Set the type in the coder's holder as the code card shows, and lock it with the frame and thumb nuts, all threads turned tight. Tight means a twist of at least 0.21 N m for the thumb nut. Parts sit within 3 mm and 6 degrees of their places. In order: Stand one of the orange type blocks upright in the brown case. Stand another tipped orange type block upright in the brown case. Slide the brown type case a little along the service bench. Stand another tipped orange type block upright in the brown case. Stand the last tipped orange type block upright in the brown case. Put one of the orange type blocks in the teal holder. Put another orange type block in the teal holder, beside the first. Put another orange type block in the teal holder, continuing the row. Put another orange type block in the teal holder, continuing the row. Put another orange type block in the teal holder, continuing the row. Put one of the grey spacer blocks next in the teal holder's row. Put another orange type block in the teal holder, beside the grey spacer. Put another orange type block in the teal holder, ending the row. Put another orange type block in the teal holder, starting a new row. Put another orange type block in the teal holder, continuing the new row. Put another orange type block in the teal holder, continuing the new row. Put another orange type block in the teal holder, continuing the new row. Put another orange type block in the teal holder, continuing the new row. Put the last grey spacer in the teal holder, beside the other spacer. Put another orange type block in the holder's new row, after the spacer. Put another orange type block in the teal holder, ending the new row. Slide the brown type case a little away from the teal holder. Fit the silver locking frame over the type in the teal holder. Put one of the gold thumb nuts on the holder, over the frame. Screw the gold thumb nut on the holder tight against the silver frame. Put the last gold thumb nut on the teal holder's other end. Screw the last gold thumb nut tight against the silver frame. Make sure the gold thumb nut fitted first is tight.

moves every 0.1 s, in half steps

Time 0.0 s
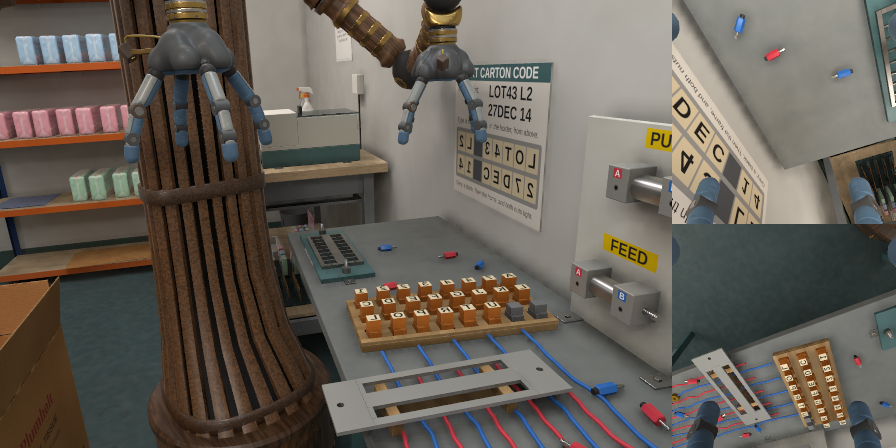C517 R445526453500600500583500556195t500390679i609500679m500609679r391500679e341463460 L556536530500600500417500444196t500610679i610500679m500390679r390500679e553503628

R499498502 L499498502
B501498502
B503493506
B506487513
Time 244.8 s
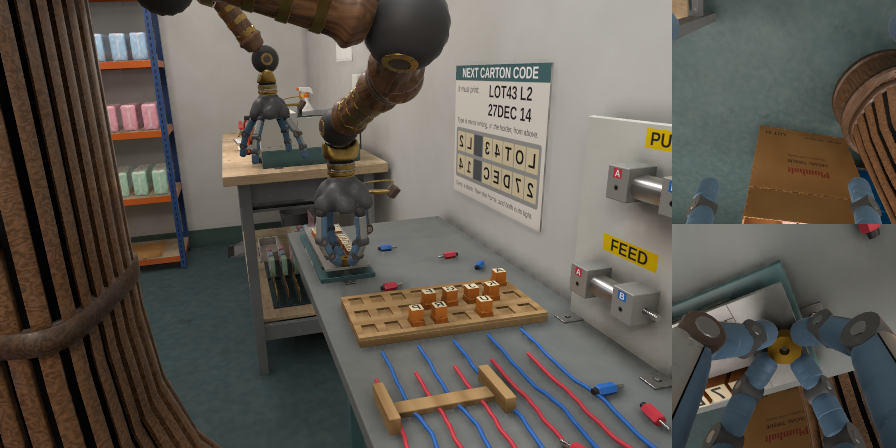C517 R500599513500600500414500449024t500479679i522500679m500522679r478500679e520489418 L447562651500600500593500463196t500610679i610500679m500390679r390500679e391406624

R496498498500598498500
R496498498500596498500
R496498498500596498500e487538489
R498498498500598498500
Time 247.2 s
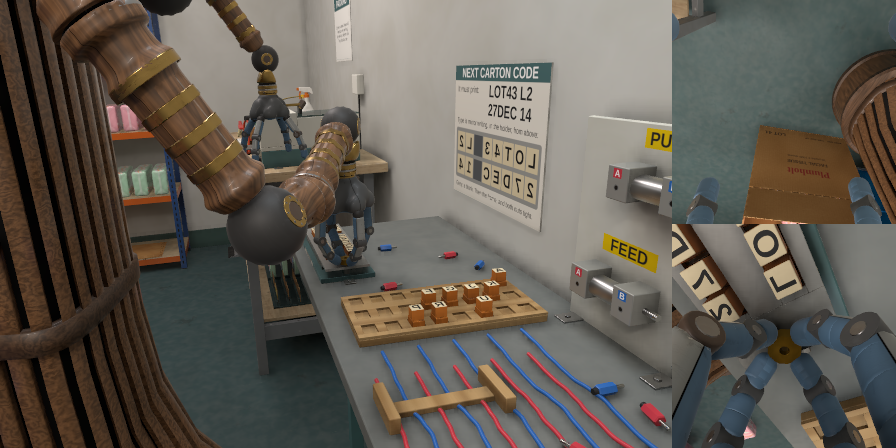C517 R500599513499600500542500409024t500479679i521499679m500522679r478499679e471551415 L447562651500600500593500463196t500610679i610500679m500390679r390500679e391406624

R498496498498524498500t500499500i501500500m500501500r499500500
Rt500499500i501500500m500501500
R498496498500494500500t500499500i502500500m500502500r498500500
R498498498502456500500t500498500i502500500m500502500r498500500
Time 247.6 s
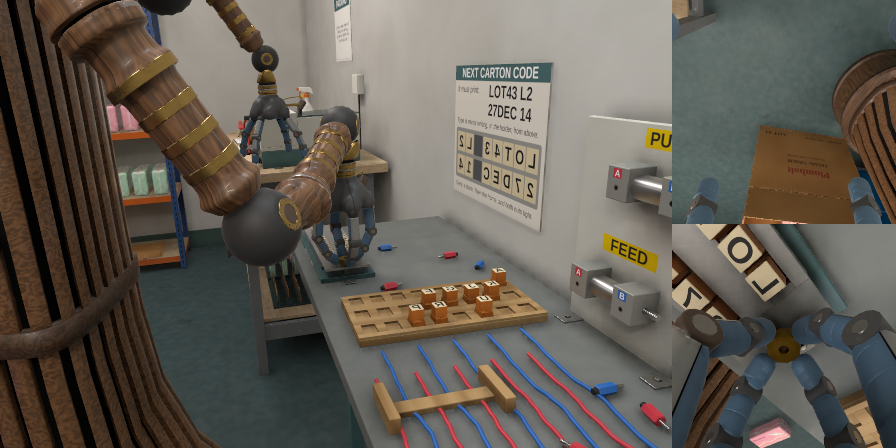C517 R500599513500600499533499406028t500476679i524499679m500524679r476499679e471551415 L447562651500600500593500463196t500610679i610500679m500390679r390500679e391406625

R498498498500412500500t500497500i503500500m500503500r497500500e545474486
R498498498500392500500r498500500
R500498498500390502500r499501500e563458485
R496498498500390502500i501501500
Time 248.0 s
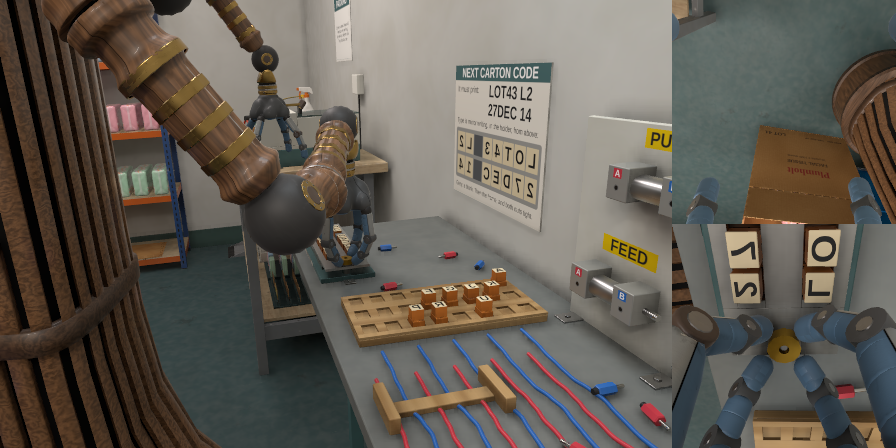C517 R500599513500600499588499453034t500474679i526499679m500527679r474499679e481544412 L447562651500600500593500463196t500610679i610500679m500390679r390500679e391407624

R498498498500390502500e563450491
R498498498500388502500
R500496498500390502500e558444497
R498498498500392504500
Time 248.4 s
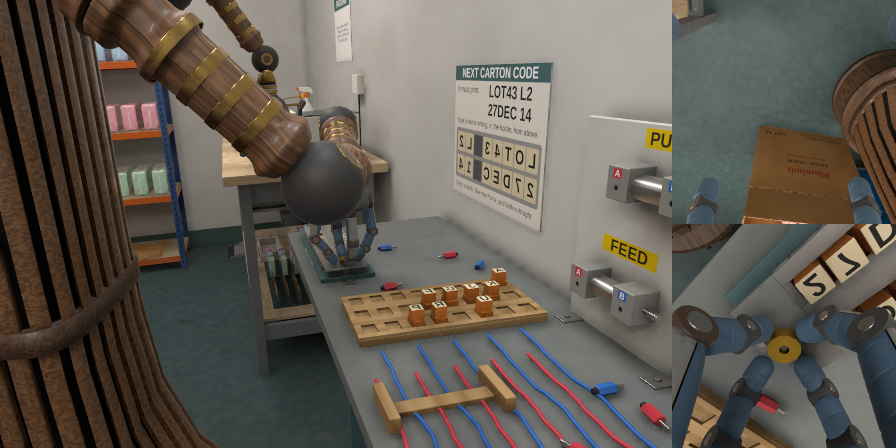C517 R500599513501600499593499536034t500474679i527500679m500527680r474500679e494533409 L447562651500600500593500463196t500610679i610500679m500390679r390500679e391407625

R500498498500392502500e552444505
R498498498500394502500
R498496498500396502500
R498496498500396502500e541444512
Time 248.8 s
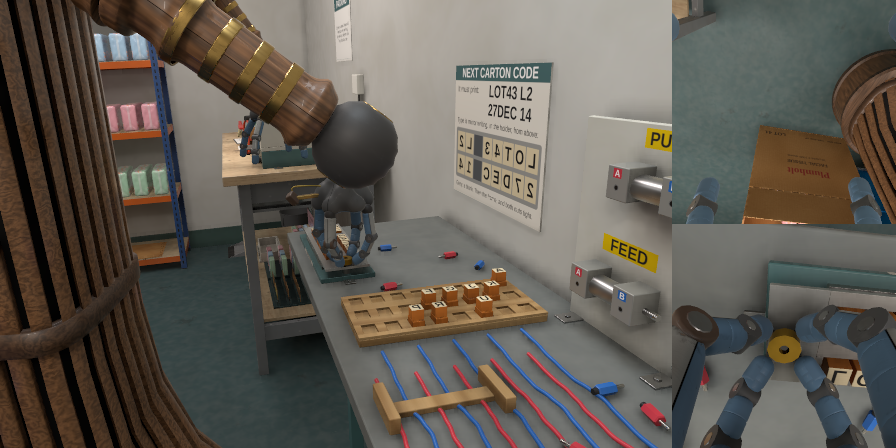C517 R500599513501600499537501593034t500474679i527500679m500527680r474500679e504522409 L447562651500600500593500463196t500610679i610500679m500390679r390500679e391407624

R498498498500396502500
R498498500500398502500
R498498500500400502500e531448516
R500496498500400502500
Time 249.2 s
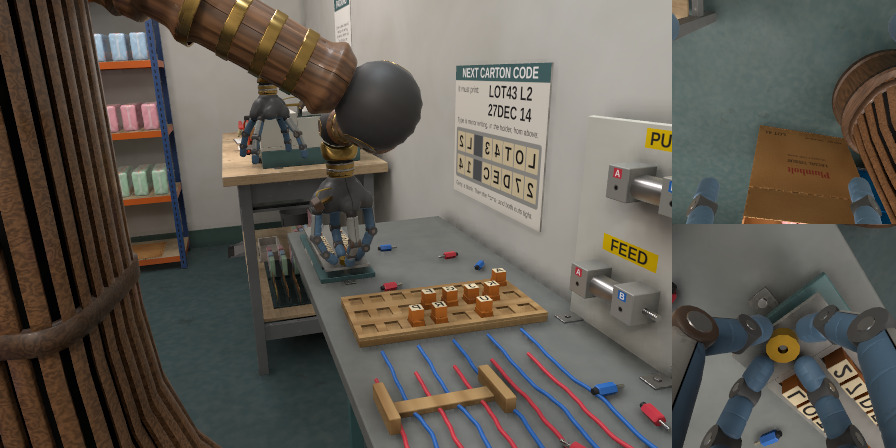C517 R500599513501600499460501592034t500474679i527500679m500527680r474500679e512510411 L447562651500600500593500463196t500610679i610500679m500390679r390500679e391407624

R500496496500398500500
R498498498500398500500e521452519
R498498498500400502500
R500498498500402502500
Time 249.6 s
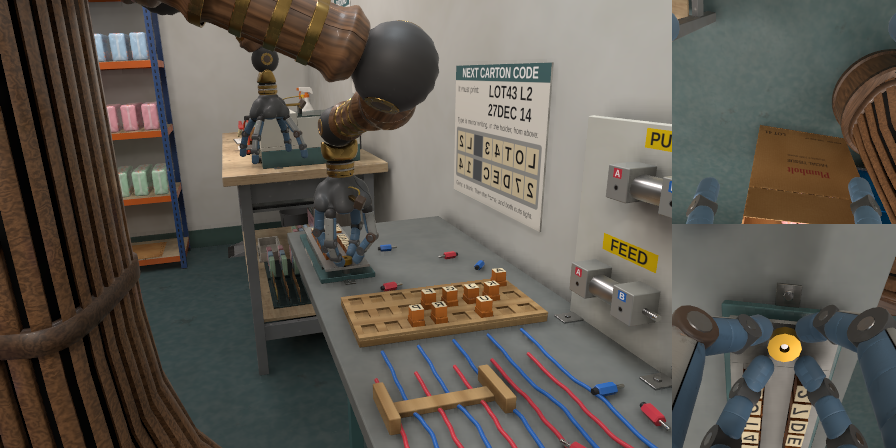C517 R500599513501600500407501537034t500474679i527500679m500527680r474500679e517499414 L447562651500600500593500463196t500610679i610500679m500390679r390500679e391406624

R498498498500404500500e517456521
R496498498500404500500
R498498498500404502500
R498498498500404502500e509464520
